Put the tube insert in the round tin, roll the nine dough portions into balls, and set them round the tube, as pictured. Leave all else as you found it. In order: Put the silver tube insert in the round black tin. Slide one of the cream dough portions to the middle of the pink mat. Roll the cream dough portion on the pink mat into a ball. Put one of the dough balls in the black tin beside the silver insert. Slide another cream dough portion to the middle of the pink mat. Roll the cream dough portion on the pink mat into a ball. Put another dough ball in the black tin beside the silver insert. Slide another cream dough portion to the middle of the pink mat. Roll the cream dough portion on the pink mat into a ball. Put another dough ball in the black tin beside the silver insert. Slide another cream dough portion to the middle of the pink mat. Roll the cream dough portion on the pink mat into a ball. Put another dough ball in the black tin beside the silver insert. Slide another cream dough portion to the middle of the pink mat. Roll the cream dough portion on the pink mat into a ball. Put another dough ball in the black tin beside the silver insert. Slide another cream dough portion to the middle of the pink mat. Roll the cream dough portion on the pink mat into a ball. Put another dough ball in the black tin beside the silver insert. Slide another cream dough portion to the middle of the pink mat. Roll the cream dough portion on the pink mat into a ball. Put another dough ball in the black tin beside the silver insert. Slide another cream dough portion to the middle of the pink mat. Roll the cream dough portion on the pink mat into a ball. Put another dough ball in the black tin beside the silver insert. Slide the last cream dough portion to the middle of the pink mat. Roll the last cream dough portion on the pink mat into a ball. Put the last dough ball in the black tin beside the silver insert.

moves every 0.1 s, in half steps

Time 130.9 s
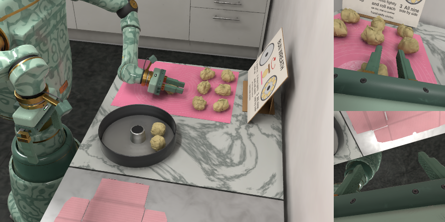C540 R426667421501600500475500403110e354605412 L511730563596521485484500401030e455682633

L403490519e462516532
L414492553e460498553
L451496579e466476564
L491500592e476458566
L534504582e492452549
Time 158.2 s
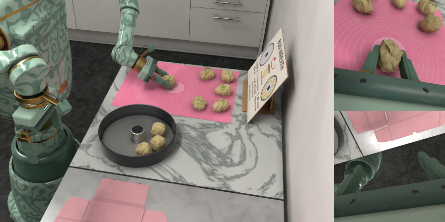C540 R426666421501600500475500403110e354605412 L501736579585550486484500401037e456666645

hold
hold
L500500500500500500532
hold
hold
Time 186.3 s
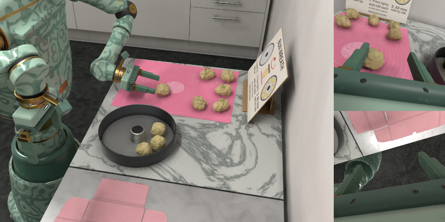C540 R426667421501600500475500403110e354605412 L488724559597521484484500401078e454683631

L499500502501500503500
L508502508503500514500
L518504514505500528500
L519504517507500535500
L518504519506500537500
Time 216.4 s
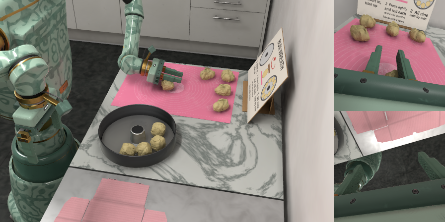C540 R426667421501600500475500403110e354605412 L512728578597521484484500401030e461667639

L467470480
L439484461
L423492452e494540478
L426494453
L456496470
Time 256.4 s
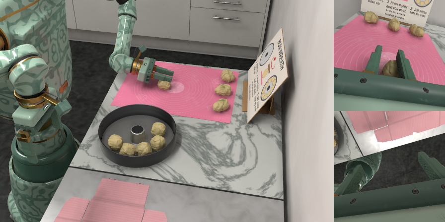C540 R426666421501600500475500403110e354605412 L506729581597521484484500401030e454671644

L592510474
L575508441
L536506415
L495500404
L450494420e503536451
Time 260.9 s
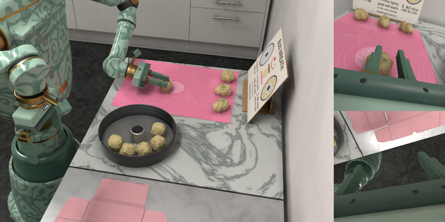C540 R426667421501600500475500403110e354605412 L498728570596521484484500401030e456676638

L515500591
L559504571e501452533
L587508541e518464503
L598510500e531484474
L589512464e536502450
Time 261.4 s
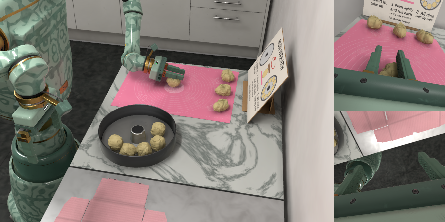C540 R426666421501600500475500403110e354605412 L517730583597520484484500401030e457667644

L560510430e537516433
L524508408e531528428
L477500407e515534444
L436492427e499534467
L407486463e482532497
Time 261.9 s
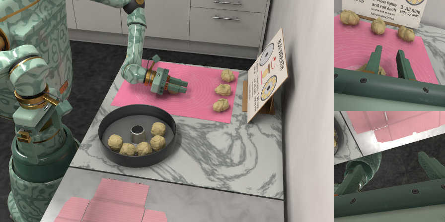C540 R426667421501600500475500403110e354605412 L514730563596521485484500401030e463674629

L398488500e471528522
L408492541e464514548
L432494573e464492565
L477496590e471468568
L522500590e484454558
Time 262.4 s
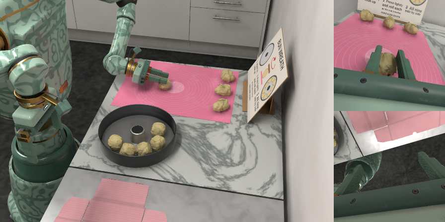C540 R426666421501600500475500403110e354605412 L499728578596521484484500401030e455673642

L561504565e500458530
L581506535e514470504
L568506509
L544502495
L520484493
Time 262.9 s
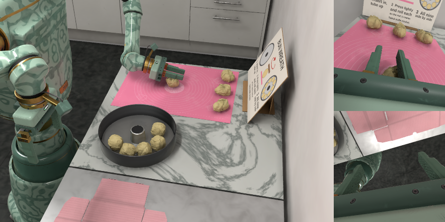C540 R426667421501600500475500403110e354605412 L515729584597521484484500401030e457667644

L501466494
L468472478
L441486460
L429494448e499536478
L432496451e500538474
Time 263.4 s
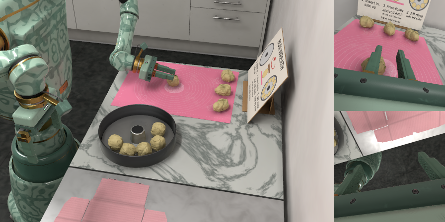C540 R426666421501600500475500403110e354605412 L503724575596521484484500401030e457669643

L459496469
L487498490
L498500499
hold
L502500505
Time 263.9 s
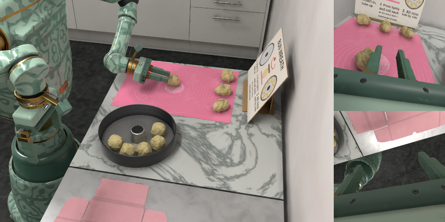C540 R426666421501600500475500403110e354605412 L499724572597521485484500401030e456673640

L518504534
L531510559
L522520544
L508528521
L509516524
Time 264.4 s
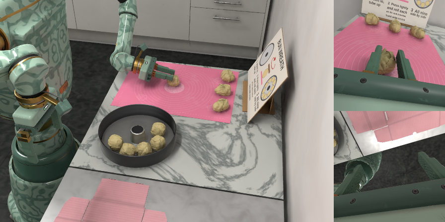C540 R426667421501600500475500403110e354605412 L504729582597521484484500401030e455669645

L522500540e497476518
L551498548e504466515
L580506541e513472501
L593510507e526488474
L591510469e536504452
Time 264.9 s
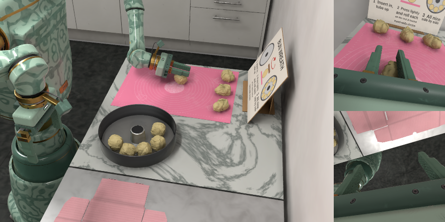C540 R426666421501600500475500403110e354605412 L523729589597520484484500401030e457664645

L566510432e539518434
L532510409e535526428
L485502409e519528445
L442492423e503528468
L410488457e487526499
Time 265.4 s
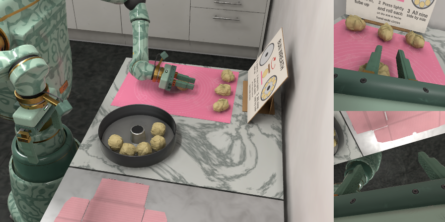C540 R426667421501600500475500403110e354605412 L524730570597521485484500401030e464670631

L397488493e475522524
L407490534e467510547
L428492567e463492562
L467496588e467474566
L513498592e475460559
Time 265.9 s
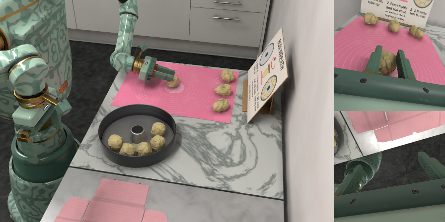C540 R426667421501600500475500403110e354605412 L505728583596521484484500401030e456669644

L558504573e493462532
L585508545e512472503
L596510504e530490471
L591510465e537504448
L564510432e539518434
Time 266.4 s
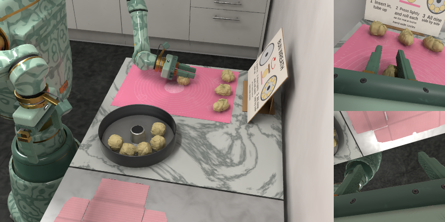C540 R426666421501600500475500403110e354605412 L528730586597520484484500401030e460664642

L528508410e533526429
L478500408e518528447
L438490426
L414488463
L409490498
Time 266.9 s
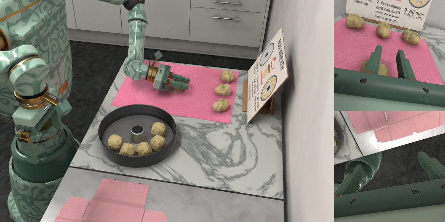C540 R426667421501600500475500403110e354605412 L516729568596521485484500401030e463671632

L429492518
L456492521
L479482513e495490517
L488470503e502484512
L465478491
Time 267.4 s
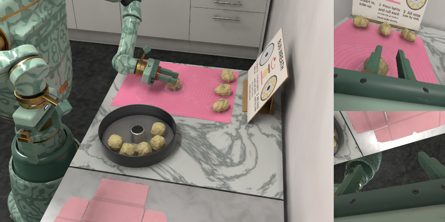C540 R426667421501600500475500403110e354605412 L507724571596521484484500401030e459670638

L439492485
L453498488
L483498495
hold
hold
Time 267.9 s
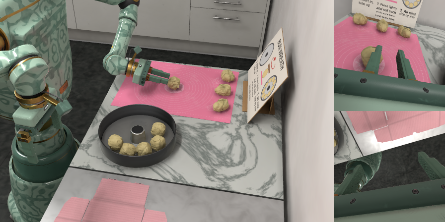C540 R426667421501600500475500403110e354605412 L499724569597521485484500401030e457674638

L499500502500500500540
L499500502500500500540
L500500500500500500536
hold
hold
hold
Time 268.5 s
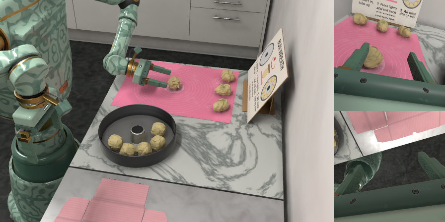C540 R426666421501600500475500403110e354605412 L499724569597521485484500401078e457674638

L501500503501500503500
L509502508503500514500
L518504514505500528500
L521504518507500535500
L520504519506500537500e514442519
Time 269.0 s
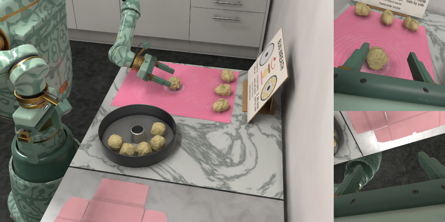C540 R426666421501600500475500403110e354605412 L502725572591538486484500401078e459667641

L518504519506500537500
L517506516507500535500
L513512514505500535500
L511516511504500536500
L508522508506500537500
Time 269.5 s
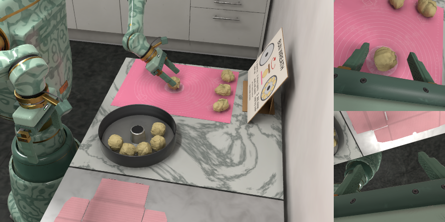C540 R426666421501600500475500403110e354605412 L507728576571570488484500401078e461654645

L504526506506500537500
L501530503506500537500
L499530502507500535500
L499530502507500534500
L498528499506500531500e522482470
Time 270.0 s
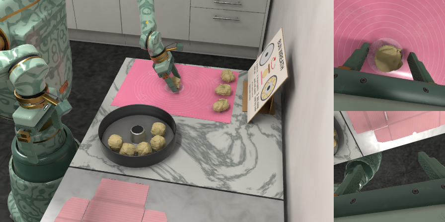C540 R426666421501600500475500403110e354605412 L507737576544590493484500401078e466649640

L498516499502498520500
hold
hold
hold
L500500500500500500464
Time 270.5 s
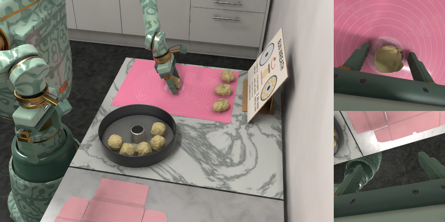C540 R426666421501600500475500403110e354605412 L507738576538592494485500401078e468647637

hold
hold
hold
L498494499500502500500
L490476487500506500500
L481456474500510500500
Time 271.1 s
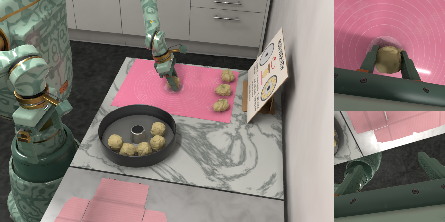C540 R426667421501600500475500403110e354605412 L507736575538592493482500402042e468646637

L468444454501516498500
L454440435500522500500
L446446423500526500500
L441458418500526500500
L438472415500526500500
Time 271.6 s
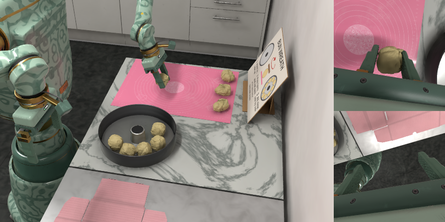C540 R426666421501600500475500403110e354605412 L494722557537592485463500407042e471640631

L437484412500526500500
L436492410500526500500
L436496412499526502500e521500415
L435496413499526502500
L436496412500526500500
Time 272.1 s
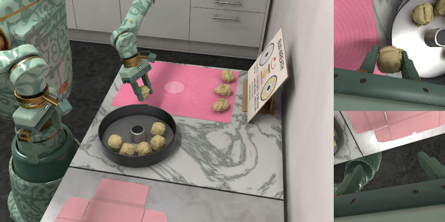C540 R426666421501600500475500403110e354605412 L477720533532592477441500419042e478640609

L434496411500526500500
L434496411499526502500
L436496412497526501500
L438502417498524499500
L446526429500520500500
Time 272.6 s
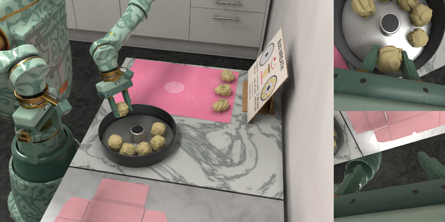C540 R426667421501600500475500403110e354605412 L459720509525592470424500436042e477642584

L459554448500516500500
L481566474
L494562493
L499544502
L501528503
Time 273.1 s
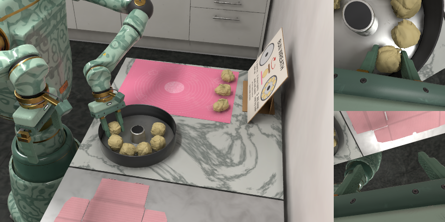C540 R426666421501600500475500403110e354605412 L454734501523592469419500441042e473654576

hold
L499504502
hold
hold
L500498500500502500514
hold
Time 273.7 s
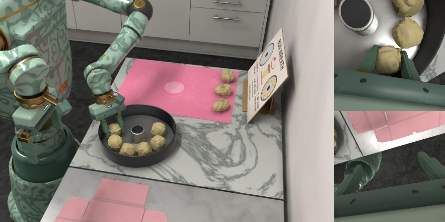C540 R426667421501600500475500403110e354605412 L454736501523592469419500441042e473656576

hold
hold
L499500502
hold
L499498502
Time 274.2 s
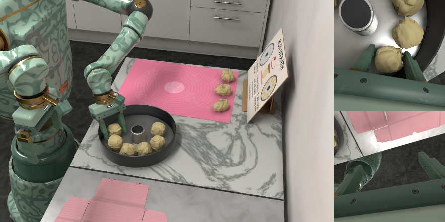C540 R426667421501600500475500403110e354605412 L454736502523592469419500442056e473656576

L500486500
L500472500
L500458500
L500448500
L500444500
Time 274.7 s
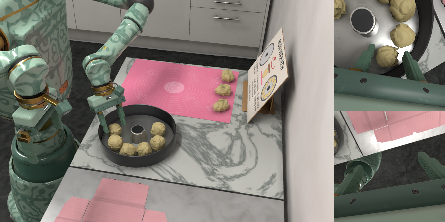C540 R426667421501600500475500403110e354605412 L454728501523592468419500442056e475649576

L499448502
L500468500
L500490500
hold
hold
L520498515497494497527
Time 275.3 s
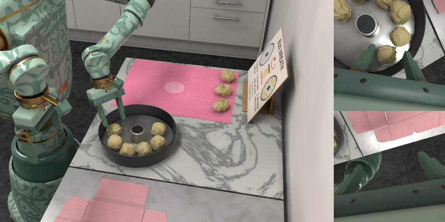C540 R426667421501600500475500403110e354605412 L454721502523592469419500442056e475644577

L545494532494488493500
L567494546492484488500
L579494555493482486500
L581492559491482485500
L583492560491482485500
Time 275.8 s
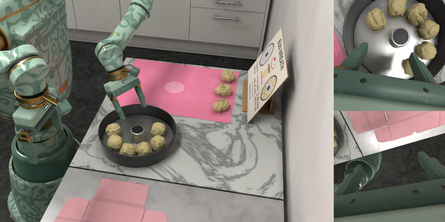C540 R426667421501600500475500403110e354605412 L469719512535588467427503432083e478643593

L583494560491480485500
L583494560491480485500
L583496560491480485500
L583496561491480485500
L583498561491480485500
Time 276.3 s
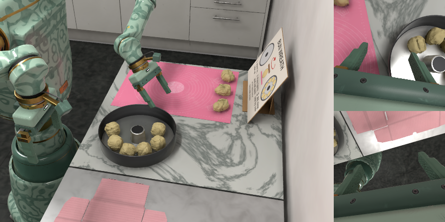C540 R426667421501600500475500403110e354605412 L495718530554578468443506418083e477644612

L585500560492480483500
L583504560492480483500
L581506561491480485500
L583506561491480485500
L583508561491480485500
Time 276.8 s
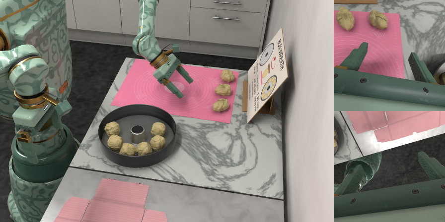C540 R426666421501600500475500403110e354605412 L518719547570567474461505408083e473648625

L581510561491482485500
L579512560491482485500
L581512561492480483500
L577512559491480485500
L565512552492484488500
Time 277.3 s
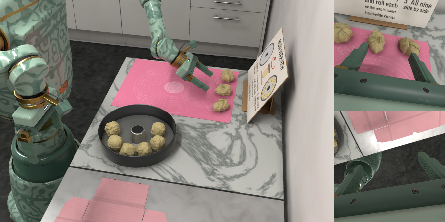C540 R426666421501600500475500403110e354605412 L540722564582555483478502402083e470654629

L549508538494488489500
L526504520
L507500505
hold
hold
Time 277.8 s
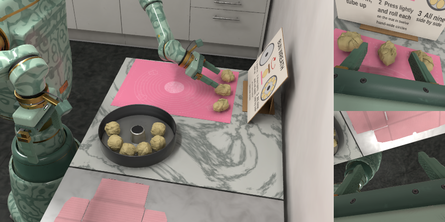C540 R426667421501600500475500403110e354605412 L547724569585550486484500401083e470656629

hold
hold
hold
L499498497
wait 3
L512518498
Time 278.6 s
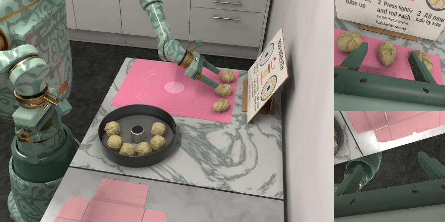C540 R426667421501600500475500403110e354605412 L547724569585550486484500401083e470656629

L524536495
L531546494
L530546496e507526457
L523538497
L516524498
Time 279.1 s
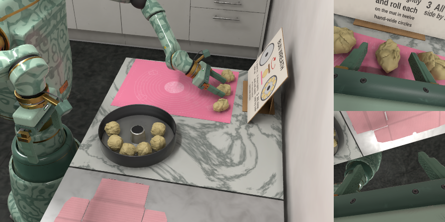C540 R426666421501600500475500403110e354605412 L554734568585550486484500401083e471663620

L507512499
hold
hold
hold
L499500502
L499500502500498500460
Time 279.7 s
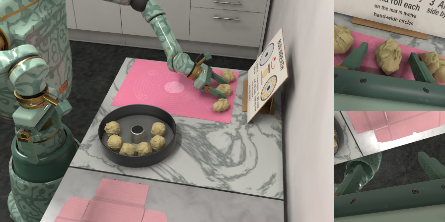C540 R426667421501600500475500403110e354605412 L556736567585550486484500401083e471664618

L500500500500498500460
L500498500500500500460
L498498499500502500489
hold
hold
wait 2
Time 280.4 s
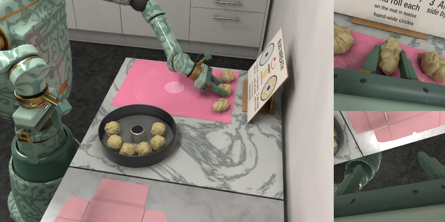C540 R426667421501600500475500403110e354605412 L556736567585550486484500401037e471664618

L485480504
L468462508
L441466512
L416482514
L404492516
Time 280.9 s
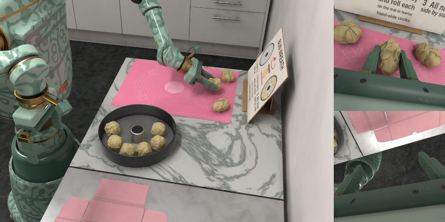C540 R426667421501600500475500403110e354605412 L543730570585550486484500401037e469660629

L403498513e477504544
L400502510e477508538
L401502508e475514533
L399502507e472518529
L402504506e475522524
